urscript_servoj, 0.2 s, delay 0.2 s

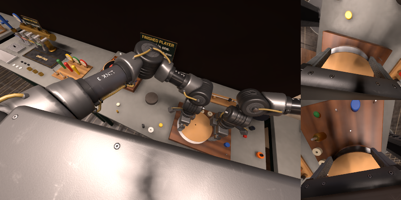R joints 80 45 -114 126 -67 -25 82, 358 -283 124, 0 1 -100, -100 7 0, 110. L joints 79 -19 -111 83 -71 -8 99, 370 -111 123, -1 -1 -100, 100 -7 0, 110. Torso joints 875. Base. Camera 115 17 753, 47 12 -87, 25 -97 0
servoj([1.3883, 0.7769, -1.9922, 2.2074, -1.1743, -0.4281, 1.4375]) # right
rq_move(0) # right
servoj([1.3873, -0.3377, -1.9361, 1.4510, -1.2433, -0.1331, 1.7292]) # left
rq_move(0) # left
set_torso([0.875])
set_base([0.000, 0.000, 0.0000])

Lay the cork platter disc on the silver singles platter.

servoj([1.3875, 0.7763, -1.9879, 2.2086, -1.1654, -0.4228, 1.4301]) # right
servoj([1.3860, -0.3366, -1.9324, 1.4567, -1.2331, -0.1423, 1.7314]) # left
set_base([0.000, 0.000, 0.0002])
